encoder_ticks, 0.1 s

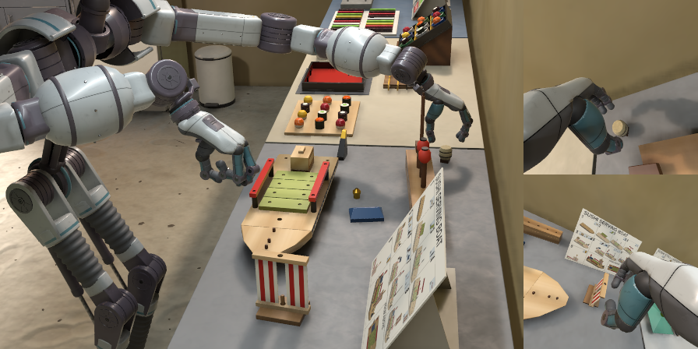R joints 125 81 -97 130 -118 73 -117, 604 -359 286, 1 0 -100, 99 -14 1, 16, tips 24 32 133, 26 84 135, 9 54 93. L joints 95 43 -76 60 50 -59 51, 963 446 85, 0 0 -100, -91 -42 0, 66, tips 22 -14 153, 34 -101 154, 9 -101 155. Torso joints 481. Base. Camera 1179 -1624 1000, -33 83 -45, 94 34 -6
3468,2966,945,3532,704,2878,712,16,24,32,133,26,84,135,9,54,93,3127,2533,1178,2736,2617,1382,2628,66,22,-14,153,34,-101,154,9,-101,155,481,0,0,2048

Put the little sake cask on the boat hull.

3468,2965,945,3532,704,2878,712,16,24,32,133,26,84,135,9,54,93,3124,2531,1178,2732,2616,1385,2628,61,22,-18,153,34,-97,154,9,-97,155,481,0,0,2048
